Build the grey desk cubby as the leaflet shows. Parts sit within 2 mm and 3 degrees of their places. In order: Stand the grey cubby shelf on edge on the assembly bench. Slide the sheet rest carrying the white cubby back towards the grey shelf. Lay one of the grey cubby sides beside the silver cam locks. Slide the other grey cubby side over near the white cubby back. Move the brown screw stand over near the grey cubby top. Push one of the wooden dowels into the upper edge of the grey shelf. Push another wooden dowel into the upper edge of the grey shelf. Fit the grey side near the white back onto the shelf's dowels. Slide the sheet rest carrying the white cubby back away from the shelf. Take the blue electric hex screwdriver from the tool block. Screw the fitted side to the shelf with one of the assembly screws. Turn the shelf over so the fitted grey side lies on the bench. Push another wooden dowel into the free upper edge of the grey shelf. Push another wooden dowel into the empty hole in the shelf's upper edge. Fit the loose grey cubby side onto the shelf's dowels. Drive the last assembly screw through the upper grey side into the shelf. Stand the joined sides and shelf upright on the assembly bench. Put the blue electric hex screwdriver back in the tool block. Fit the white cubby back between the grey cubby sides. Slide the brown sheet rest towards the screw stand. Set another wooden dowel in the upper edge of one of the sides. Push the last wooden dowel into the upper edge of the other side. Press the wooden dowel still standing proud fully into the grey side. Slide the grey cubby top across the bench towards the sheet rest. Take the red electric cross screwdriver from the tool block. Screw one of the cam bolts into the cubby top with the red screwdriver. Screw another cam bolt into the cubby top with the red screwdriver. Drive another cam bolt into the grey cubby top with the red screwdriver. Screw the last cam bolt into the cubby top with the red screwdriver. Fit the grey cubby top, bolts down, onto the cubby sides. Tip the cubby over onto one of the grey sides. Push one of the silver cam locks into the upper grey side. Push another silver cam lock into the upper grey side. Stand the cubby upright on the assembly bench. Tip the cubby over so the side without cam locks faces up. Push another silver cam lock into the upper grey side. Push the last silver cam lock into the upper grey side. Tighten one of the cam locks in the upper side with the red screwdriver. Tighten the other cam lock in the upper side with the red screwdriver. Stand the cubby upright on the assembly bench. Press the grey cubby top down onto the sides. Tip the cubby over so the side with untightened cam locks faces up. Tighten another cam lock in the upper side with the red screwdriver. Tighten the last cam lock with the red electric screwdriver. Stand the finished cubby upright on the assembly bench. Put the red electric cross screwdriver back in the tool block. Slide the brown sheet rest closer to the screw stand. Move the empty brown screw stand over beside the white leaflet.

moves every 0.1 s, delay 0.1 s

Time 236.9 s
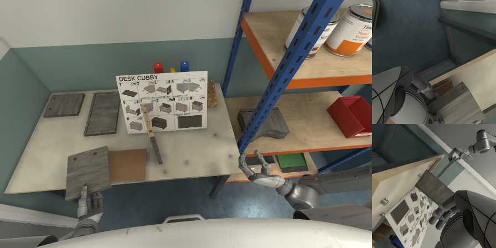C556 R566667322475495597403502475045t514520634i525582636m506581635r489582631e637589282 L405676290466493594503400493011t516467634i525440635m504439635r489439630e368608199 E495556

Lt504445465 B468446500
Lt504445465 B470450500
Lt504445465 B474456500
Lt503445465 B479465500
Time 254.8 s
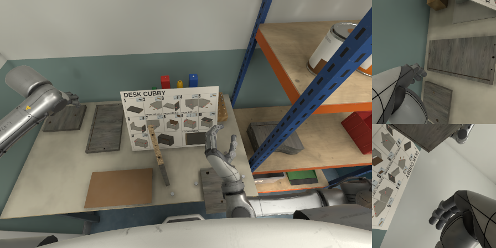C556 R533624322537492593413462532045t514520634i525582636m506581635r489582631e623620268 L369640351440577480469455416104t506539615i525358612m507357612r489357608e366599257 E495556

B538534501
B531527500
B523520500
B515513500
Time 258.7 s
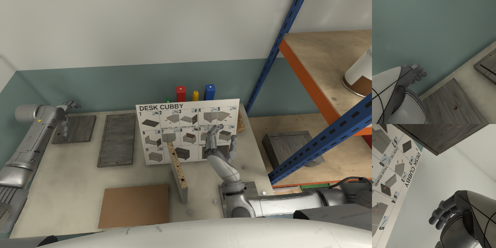C556 R533624322537492593413461532045t514520634i525582636m506581635r489582631e620621271 L358683372500600498508498400104t506539615i525358612m507357612r489357608e383620264 E495556

L499521499501499500500
L500516499
L501513499
L501511499
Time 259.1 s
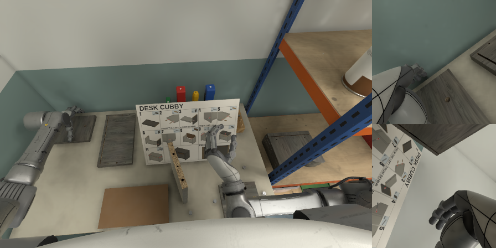C556 R533624322537492593413461532045t514520634i525582636m506581635r489582631e620620270 L358693371501600498509498400104t506539615i525358612m507357612r489357608e386621267 E495556

L501510499
hold
L500501499
L501499499
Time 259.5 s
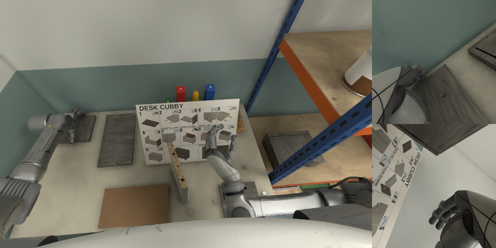C556 R533624322537492593413461532045t514520634i525582636m506581635r489582631e620621270 L358697372500600498509498400104t506539614i525358612m507357612r489357608e388621268 E495556

hold
Li500502502m500502502r500502502
Lt500496502i500506505m500505505r500505506
Lt501492505i500509508m500508508r500509508
Lt501491509i500508507m500510509r500508507
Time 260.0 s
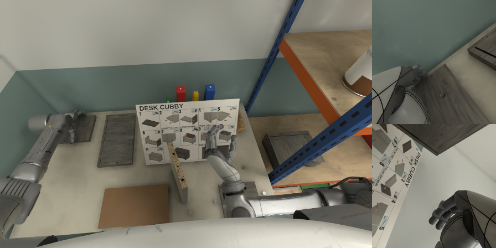C556 R533624322537492593413461532045t514520634i525582636m506581635r489582631e620621270 L358697372500600498509498400104t506538615i525361615m507361616r489360612e388621269 E495556

Lt500499502i499500500m500501500r500506505
Lt499495503i499501500m500500498r500501500
Lt499495502r500501500
Lt500489506i500506504m500504503
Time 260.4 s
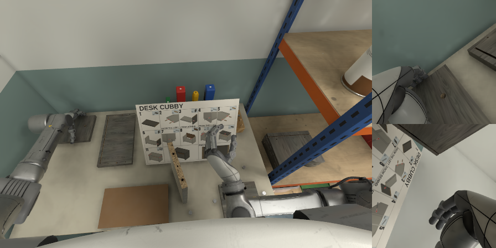C556 R533624322537492593413461532045t514520634i525582636m506581635r489582631e620621271 L358697372500600498509498400104t506537617i525363617m507363617r489364615e388621269 E495556

Lt500490506r500499500
Lt500490506
Lt500491506r500501500
Lt499492505r500502501
Lt499492505e509504504
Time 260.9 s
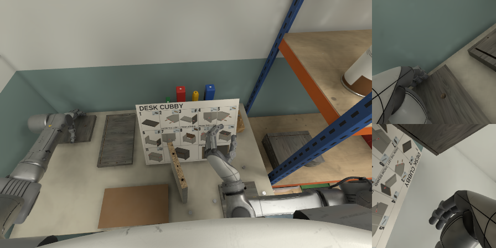C556 R533624322537492593413461532045t514520634i525582636m506581635r489582631e620621271 L358696372500600498509498400104t506535617i525364618m507363619r489363615e388621269 E495556

Lt499492506i500504503e516508506
Lt499491505e520510508
Lt499491505e520509509
Lt499491505
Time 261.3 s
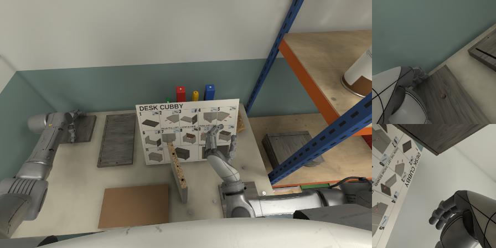C556 R533624322537492592413461532045t514520634i525582636m506581635r489582631e620621271 L358696372500600498509498400104t506536617i525364619m507364619r489364615e392624271 E495556

Lt499492505r500502501e508503505
Lt499492505
Lt499492505
L500502498t499492505
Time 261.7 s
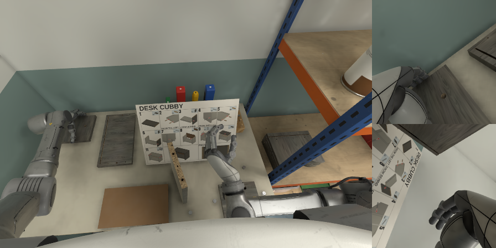C556 R533624322537492593413461532045t514520634i525582636m506581635r489582631e620621271 L358696372500600498509498400104t506535618i525364619m507364619r489364615e396625272 E495556

Lt499492505i500504502
Lt499492505m499503501
Lt499492505
Lt499492505
Lt499492505r500503502
Lt499492505
Lt499492505
Lt499492505
Lt499491505
Lt499491505
L501503498t499491505
L503503490t499491505
L506503477t499491505m500503501
L508504465t498492505
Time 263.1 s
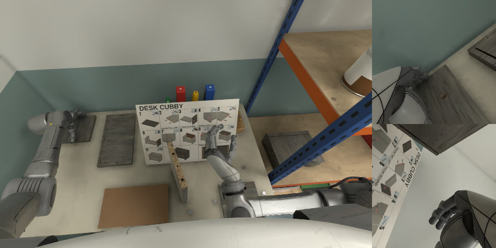C556 R533624322537492593413461532045t514520634i525582636m506581635r489582631e620621270 L358696371500600498509498400104t506534618i525363618m506363619r489364616e396626271 E495556

L509504460t498492505r500504502
L509504459t498492505
L509504460t498492505i501504502
L508504460500501499500t498492505
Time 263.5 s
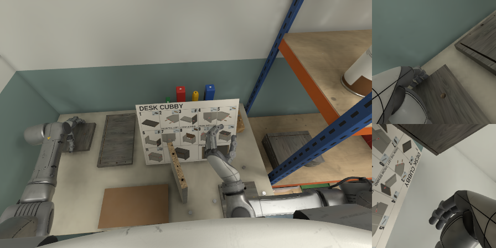C556 R533624322537492592413461532045t514520634i525582636m506581635r489582631e620621271 L361696357499600498509498400104t506535618i525363618m507363619r489364616e397633255 E495556

L507504459500503499500t498492505
L506504459501503499500t498492505
L506503458501503499500t498492505
L506503459500503499500t498492505r500503502
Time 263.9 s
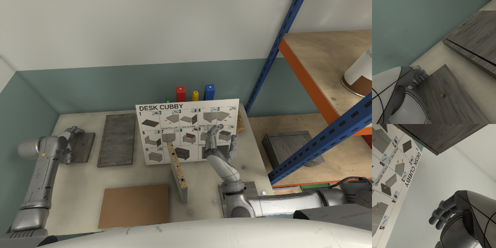C556 R533624322537492593413461532045t514520634i525582636m506581635r489582631e620621271 L364696342499600498506498400104t506535618i526363618m507363619r489364615e397636238 E495556

L506504459500503499500t498492505
L507504459501503499500t498492505
L507503459501503499500t498492505r500504502e506500462
L507503459500503499500t498492505
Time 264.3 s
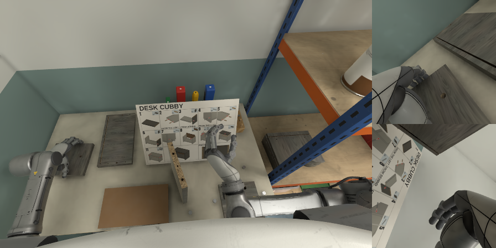C556 R533624322537492592413461532045t514520634i525582636m506581635r489582631e620621271 L367696327499600498501498400104t506535618i526363618m507363619r489364615e397636222 E495556

L507504459500503499500t498492505i500504502
L506504459501503499500t498492505
L506504459501504499500t498492505r500503502
L507504460500506499500t498492505
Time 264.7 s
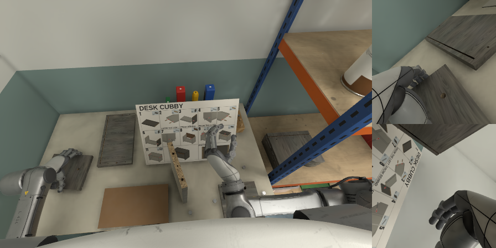C556 R532624322537492593413461532045t514520634i525582636m506581635r489582631e620621271 L370696312499600498496498400104t506535618i526363618m507363619r489364615e399634207 E495556

L508504461500510499500t498491505
L509503463501514499500t498492505r500504502
L509503465501516499500t498492505
L509504468500517499500t498492505
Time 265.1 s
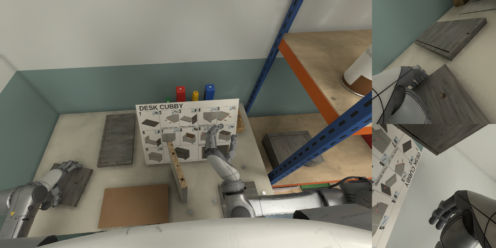C556 R532624322537492593413461532045t514520634i525582636m506581635r489582631e620621271 L373696297499600498483498402104t506535618i526363617m507363619r489364615e396628194 E495556

L509504469500518499500t498492505e482477481
L509503468501518499500t498492505i500504503r500503502e483477482
L509503468500518498500t498492505e484477484
L509503468500518498500t498492505e484477486
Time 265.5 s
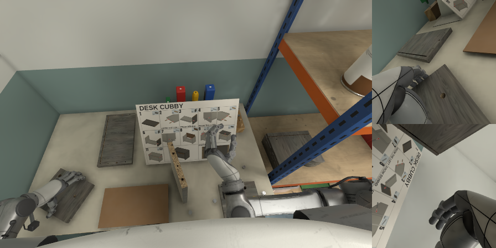C556 R533624322537492593413461532045t514520634i525582636m506581635r489582631e620621271 L376696285498600498459498409104t506535618i525363617m506363619r488364615e389618185 E495556

L509503468500518499500t497492505
L510504467500518499500t497492504m501503501
L510504466500518499500t497492504
L510503466500517498500t497492505r501504502
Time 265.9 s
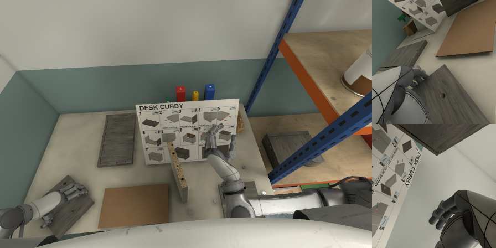C556 R533624322537492593413461532045t514520634i525582636m506581635r489582631e620621271 L380696274497600499437497422104t506535617i525363618m506363619r488364616e383609180 E495556

L510503468500516498500t497492505
L508503473500513498500t497492505
L507503478500511499500t497491505r501503502
L505503482500508499500t497491505i500503502
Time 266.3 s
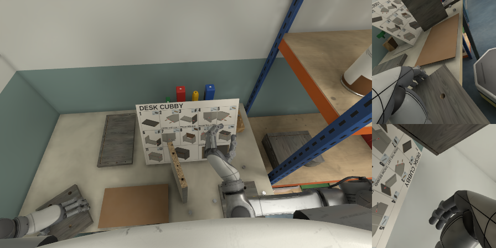C556 R533624322537492593413461532045t514520634i525582636m506581635r489582631e620621271 L383697262497600499422498438104t506536617i525364618m506364619r488364616e379602176 E495556

L505503484500507499500t497491505
L504503487500505498500t497491505
Lt497491505
Lt497491505
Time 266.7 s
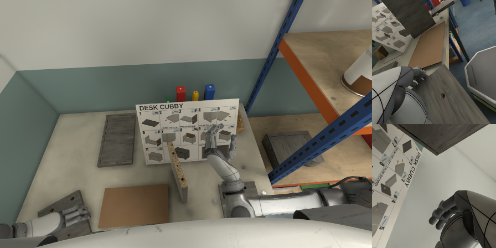C556 R533624322537492593413461532045t514520634i525582636m506581635r489582631e620621271 L385697257497600500416497446104t506536617i525364618m507364619r489364616e378599175 E495556

Lt497491505r501504502
L501503498500500499500t497491505
Lt498496503i500501501m500501501r500502501
L501501498t500501500i500499500m500499500r500499500
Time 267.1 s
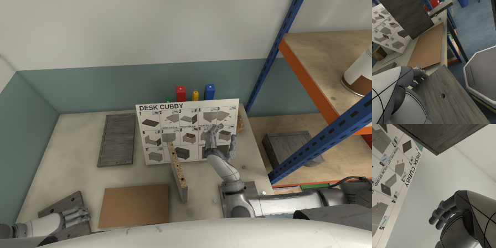C556 R532624322537492593413461532045t514520634i525582636m506581635r489582631e620621271 L385697257497600499415497447104t506536617i525364618m507364619r489365616e378599175 E495556

L500499498i500499499m500499499r500499499
L500496499t500501500r500499499
L500495499t500501499i500499498m500499498r500499498
Li500498498m500498498r500498498
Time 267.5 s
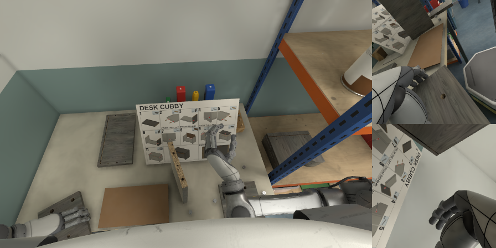C556 R533624322537492593413461532045t514520634i525582636m506581635r489582631e620621271 L385696256498600499416498447104t506537617i525362617m507363618r489363615e378598175 E495556

Lt500502498i500494494m500495495r500493493
Li500495495r500494494
L501500500i500497497
Rt500501500i500499500r500499500 Li500500499
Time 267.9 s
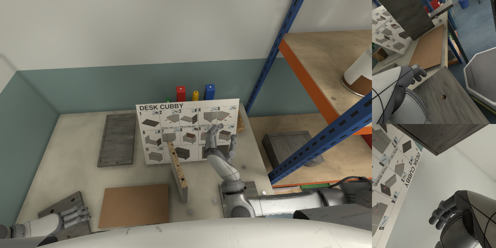C556 R533624322537492593413461532045t514520634i525582636m506581635r489582631e620621271 L385695256498600499416498446104t506539615i525357612m507358613r489357609e378598174 E495556

R502496493t500497500i500503500m500503500r500503500 L501489500
R502490483t499494500i500506500m500507500r500506500 L501473500
R503484473t498490500i500509500m500510500r500510500 L506464508500498500500e495485493
R504481466t498489500i500511500m500511500r500511500 L514464520501495500500e498495498
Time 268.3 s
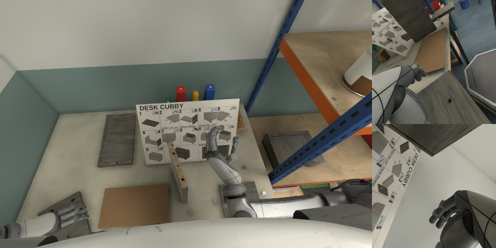C556 R533621318537492593413461532053t513516634i525586636m506586635r489586631e621621269 L385689256498600499416498446104t506539615i525358611m507358613r489357608e377595173 E495556

R504480465t498489499i500511500m500511500r500511500 L520468533502493500500e501507505
R504482468t499491499i500509500m500508500r500508500 L524474541503492500500e504517511
R503484473r500505500 L527478545503491499500e507526515
R502487477 L528479546503490499500
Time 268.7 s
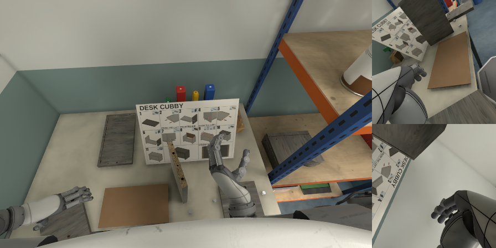C556 R534614305537493593413461532078t511504634i525599636m506598635r489599631e622622263 L393677271498600502422499438104t506539615i525358611m507358613r489357608e377597175 E495556

R502491485m500501500 L528479546503490500500
R501496493 L528479546504490500500
L528479546504490499500e516537530
R501500500 L526479546503491498500e515535535
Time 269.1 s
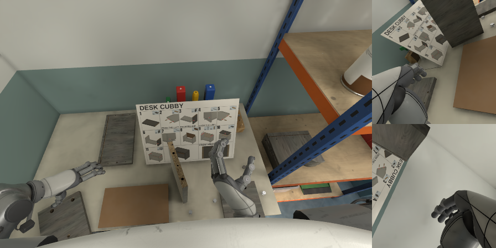C556 R534610300537492593413461532081t511502634i525600636m506599635r489600631e622623258 L404668291498600505432502427104t506539615i525358611m507358613r489357608e381610184 E495556

L524477546502493497500e510531541
L523476546501494495500e505525546
L521475546500495493500e501520550
L519473546500497492500e499515553
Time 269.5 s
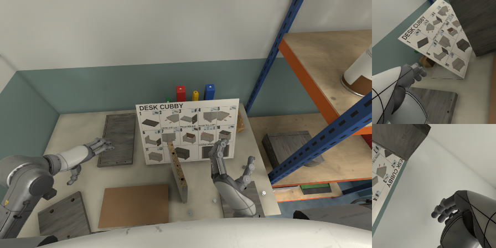C556 R534611299537492593413461532081t511502634i525600636m506600635r489600631e622623258 L414659310503600507440507420104t506539615i525358611m507358613r489356608e385623200 E495556

L518473546500498491500
L518473546499498491500
L519472545499497490500
L520471544499497490500
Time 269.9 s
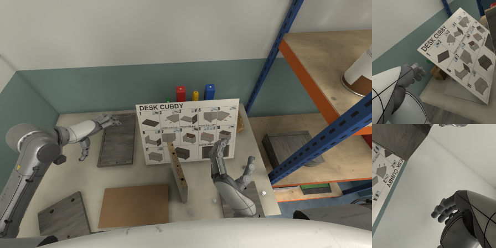C556 R535610299537492593413461532081t511502634i525600636m506600635r489600631e622623258 L422648329515599505444513418104t506539615i525358611m507358613r489356608e384627223 E495556

L525472541499496492500
L531471536499494494500e519507548
L539471528500492495500e527511542
L545472520500490497500e531511537
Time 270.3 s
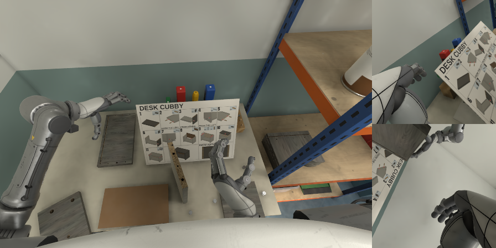C556 R535611299537492592413461532081t511502634i525600636m506600635r489600631e622623257 L433637346525597504452517414104t506539615i525358611m507358613r489356608e387629244 E495556

L549473513500489499500e533510535
L551474510499489500500e537508535
L551475508499489501500e540506537
L551474508499489501500
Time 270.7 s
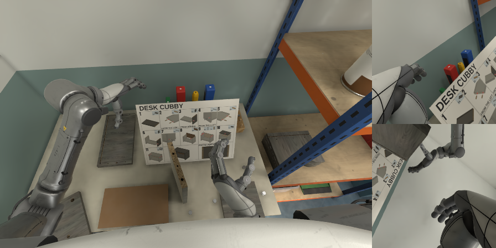C556 R534611299537492592413461532081t511502634i525600636m506600635r489600631e622623257 L453626352526596507466516407104t506539615i525358611m507358613r489356608e401633259 E495556

L549475508499489500500
L547477507499489500500
L540480506500491501500
L533483504500493501500e518489528
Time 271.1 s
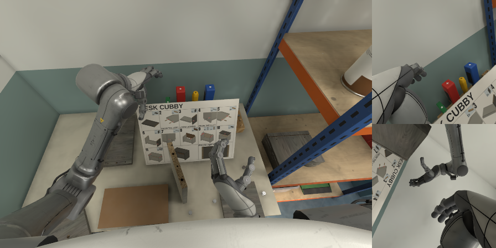C556 R534611299537492592413461532081t511502634i525600636m506600635r489600631e622623257 L473617356524597509481514403104t506539615i525358611m507358613r489356608e417633274 E495556

L521489502500496500500e503489521
L508495501e497493511
hold
hold
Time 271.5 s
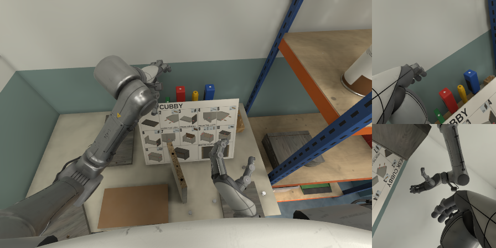C556 R534610299537492593413461532081t511502634i525600636m506600635r489600631e621623257 L480613357523597510486514402104t506539615i525358611m507358613r489356608e422630283 E495556

L499499498
hold
hold
R498499498 L498500498
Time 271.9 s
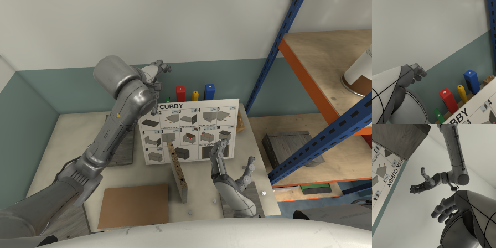C556 R534610299537492593413461532081t511502634i525600636m506600635r489600631e622623257 L480613357523597510486514402104t506539615i525358611m507358613r489356608e421630283 E495556

hold
hold
hold
hold
B501504503
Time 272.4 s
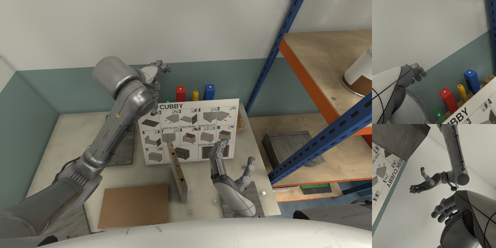C556 R534610299537492593413461532081t511502634i525600636m506600635r489600631e621623257 L480613357523597510486514402104t506539615i525358611m507358613r489356608e421630282 E495556

B503515510
B506529521
B508542530
B510553538
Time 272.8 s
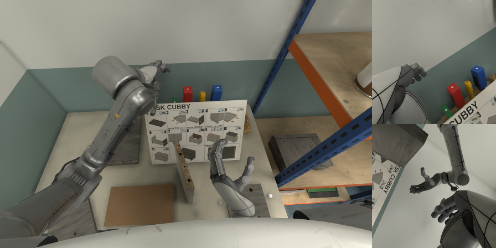C556 R533611299537492593413461531081t511502634i525600636m506600635r489600631e620624256 L478613357522597511486514402104t506539615i525358611m507358613r489356608e421630283 E495556

B510560543
B511563545
B510561544
L503498497 B509555540
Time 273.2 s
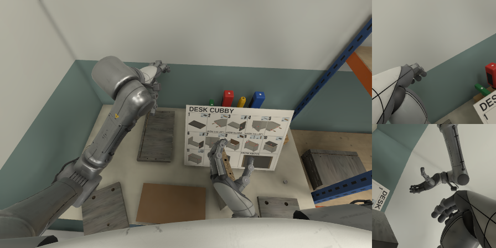C556 R534610299537492593413461532081t511502634i525600636m506600635r489600631e625624254 L480613357523597510486514402104t506539615i525358611m507358613r489356608e426630283 E495556

B508546534
R503500498 B507534525
B504520514
hold
